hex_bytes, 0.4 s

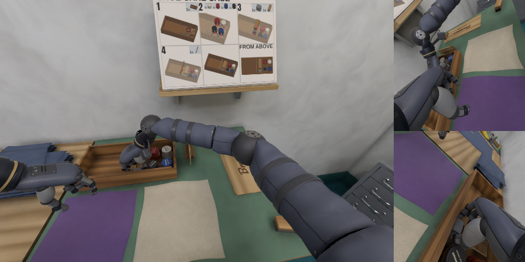R -239 482 380, 5 100 4, -98 6 -19, 22, tips 15 21 124, 15 71 125, 6 45 62, -10 43 56, -22 42 51. L -311 378 207, 0 100 0, -75 0 -66, 31, tips 15 -15 124, 15 -78 125, 6 -44 74, -9 -41 66, -21 -39 59. Base. Head -11 37. Camera 1322, 0 60 80, 100 0 0

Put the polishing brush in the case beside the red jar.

7FA7FB791800800800C4E8008008008008147FC8007F987F8027F185080D7DE858800800800800800800AB8800800800800800800800800800800800800800800800800800800800800
